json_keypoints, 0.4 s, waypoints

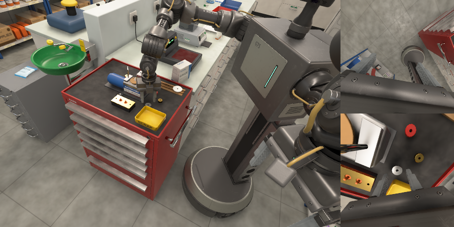R 560 -141 932, 0 0 -100, -100 0 0, 48. L 421 478 1255, 0 0 -100, 0 -100 0, 110. Camera 664 564 1576, -22 -66 -72, -97 21 10
{"right": {"points": [560.0, -140.9, 1052.4, 594.2, -140.8, 932.4, 526.0, -140.6, 932.4]}, "left": {"points": [420.8, 477.9, 1375.4, 420.8, 412.9, 1255.4, 420.7, 542.9, 1255.4]}}

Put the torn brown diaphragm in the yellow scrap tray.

{"right": {"points": [573.8, -167.1, 1131.7, 615.5, -152.1, 1011.9, 532.8, -181.5, 1011.6]}, "left": {"points": [420.3, 478.1, 1375.6, 420.3, 413.0, 1255.6, 420.3, 543.0, 1255.5]}}
